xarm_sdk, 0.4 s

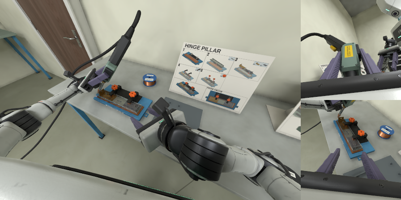R 356 92 998, 56 58 -59, 72 -69 0, 68. L 498 280 1088, 0 -86 51, -99 -7 -11, 56. Base. Head 12 48. Camera 148 16 1333, 66 13 -74, 20 -98 0
right.set_servo_cartesian([356.5, 91.5, 997.8, -179.9, -54.0, 45.9])
right.set_gripper_position(449)
left.set_servo_cartesian([498.3, 280.0, 1087.6, -12.3, -58.6, 104.5])
left.set_gripper_position(371)
base.move(0.0, 0.0, 0.0)
head.move(11.5, 48.0)

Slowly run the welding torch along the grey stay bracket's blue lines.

right.set_servo_cartesian([356.0, 91.1, 998.1, -179.9, -54.1, 45.9])
left.set_servo_cartesian([500.6, 259.1, 1073.2, -14.1, -57.8, 105.0])
left.set_gripper_position(304)
base.move(-0.1, 0.1, 0.0)
head.move(11.4, 48.0)
